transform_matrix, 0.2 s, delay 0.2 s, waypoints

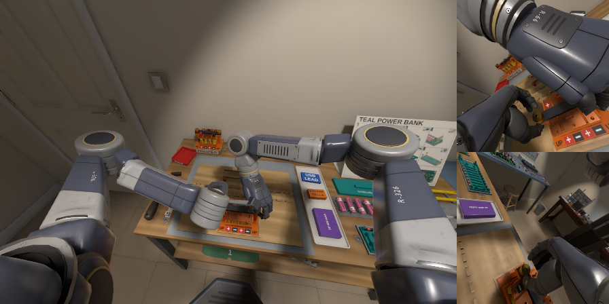R 376 -59 964, 0 -1 -100, -84 -55 0, 31, tips 15 23 124, 24 70 126, 6 70 126, -10 40 66, -22 39 60. L 376 67 951, 1 -1 -100, -99 -13 -1, 31, tips 14 -24 124, 24 -70 125, 6 -70 125, -10 -41 66, -21 -39 60. Base. Camera 116 11 1463, 72 9 -69, 13 -99 0
right matrix: 0.547 -0.837 0.001 0.376 -0.837 -0.547 -0.007 -0.059 0.007 0.004 -1.000 0.964; gripper: 0.031; thumb: 0.015 0.023 0.124; index: 0.024 0.070 0.126; middle: 0.006 0.070 0.126; ring: -0.010 0.040 0.066; little: -0.022 0.039 0.060
left matrix: 0.129 -0.992 0.006 0.376 -0.992 -0.129 -0.007 0.067 0.008 -0.005 -1.000 0.951; gripper: 0.031; thumb: 0.014 -0.024 0.124; index: 0.024 -0.070 0.125; middle: 0.006 -0.070 0.125; ring: -0.010 -0.041 0.066; little: -0.021 -0.039 0.060
base: 0.000 0.000 0.000

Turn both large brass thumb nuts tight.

right matrix: 0.545 -0.838 0.002 0.376 -0.838 -0.545 -0.007 -0.060 0.007 0.003 -1.000 0.947; gripper: 0.030; thumb: 0.015 0.024 0.125; index: 0.024 0.070 0.125; little: -0.021 0.038 0.059
left matrix: 0.127 -0.992 0.006 0.376 -0.992 -0.127 -0.006 0.066 0.007 -0.005 -1.000 0.945; gripper: 0.030; thumb: 0.015 -0.024 0.124; ring: -0.010 -0.041 0.065; little: -0.021 -0.039 0.059
